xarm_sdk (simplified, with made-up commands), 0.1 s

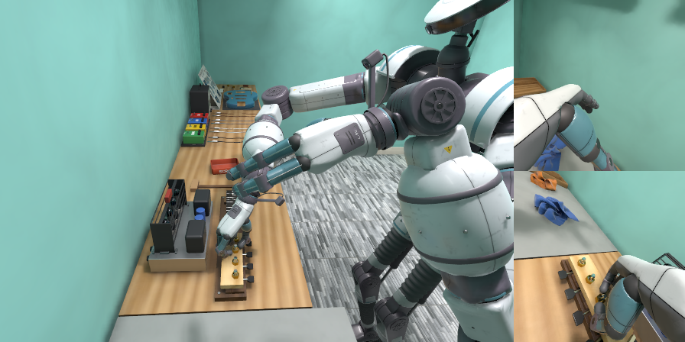R 681 31 49, -1 0 -100, 86 50 -1, 12, tips 24 36 133, 26 80 135, 9 55 93. L 660 298 507, 60 -57 -56, -71 -70 -5, 119, tips 21 14 152, 30 -130 154, 6 -130 154. Base. Camera 764 724 738, -18 -85 -49, -98 19 3
right.set_servo_cartesian([680.7, 30.7, 48.6, -179.5, -0.3, 120.3])
right.set_gripper_position(82)
right.move_thumb(23.9, 35.6, 133.3)
right.move_index(26.1, 80.3, 135.1)
right.move_middle(8.8, 54.7, 93.0)
left.set_servo_cartesian([659.7, 297.7, 506.9, -175.2, -55.6, -49.1])
left.set_gripper_position(850)
left.move_thumb(21.4, 13.5, 151.9)
left.move_index(29.9, -129.6, 153.6)
left.move_middle(5.8, -130.1, 154.5)
base.move(0.0, 0.0, 0.0)

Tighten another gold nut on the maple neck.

right.set_servo_cartesian([680.8, 30.6, 49.5, -179.5, -0.3, 120.3])
right.set_gripper_position(38)
right.move_thumb(23.9, 39.5, 133.2)
right.move_index(26.1, 75.4, 135.1)
right.move_middle(8.8, 54.9, 93.0)
left.set_servo_cartesian([659.6, 297.7, 507.1, -175.2, -55.6, -49.1])
base.move(0.1, 0.2, 0.0)
